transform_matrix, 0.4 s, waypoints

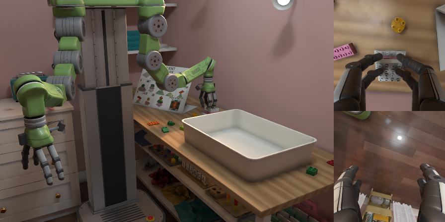R 587 -436 158, 0 0 -100, 94 35 0, 126, tips 18 -74 147, 18 74 147, -18 74 147, -18 -74 147. L 30 587 65, 1 1 -100, -100 -3 -1, 28, tips 19 22 147, 18 -22 147, -18 -21 146, -18 21 146. Base. Camera 1541 -514 627, -84 45 -30, 48 88 -1
right matrix: -0.349 0.937 0.002 0.587 0.937 0.349 0.001 -0.436 0.001 0.002 -1.000 0.158; gripper: 0.126; thumb: 0.018 -0.074 0.147; index: 0.018 0.074 0.147; middle: -0.018 0.074 0.147; ring: -0.018 -0.074 0.147
left matrix: 0.029 -1.000 0.007 0.030 -1.000 -0.029 0.011 0.587 -0.010 -0.007 -1.000 0.065; gripper: 0.028; thumb: 0.019 0.022 0.147; index: 0.018 -0.022 0.147; middle: -0.018 -0.021 0.146; ring: -0.018 0.021 0.146
base: 0.000 0.000 0.000

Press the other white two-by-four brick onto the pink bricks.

right matrix: -0.349 0.937 0.002 0.587 0.937 0.349 0.001 -0.437 0.000 0.002 -1.000 0.157
left matrix: 0.030 -1.000 0.005 0.029 -1.000 -0.030 0.007 0.585 -0.006 -0.005 -1.000 0.047; thumb: 0.019 0.022 0.146; index: 0.018 -0.022 0.146; middle: -0.018 -0.022 0.147; ring: -0.018 0.022 0.146
